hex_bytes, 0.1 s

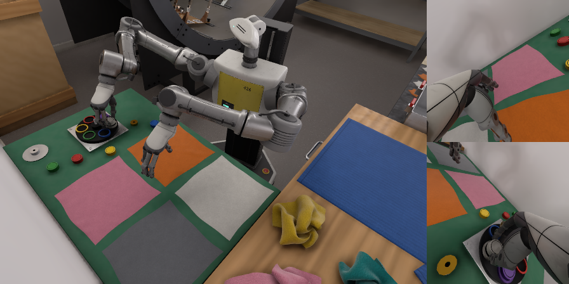R -392 716 807, 0 100 0, -34 0 -94, 30, tips 15 27 134, 27 72 136, 7 74 135, -11 46 60. L -156 688 574, 0 100 0, 50 0 87, 104, tips 9 10 133, 25 -112 135, 7 -113 135, -11 -113 131. Base. Camera 1593, 4 71 70, 100 -6 0

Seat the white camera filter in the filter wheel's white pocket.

7FF802811800800800DB3800800800800800800800800800800800800800800800800800800000800800800800800800800800800800800800800800800
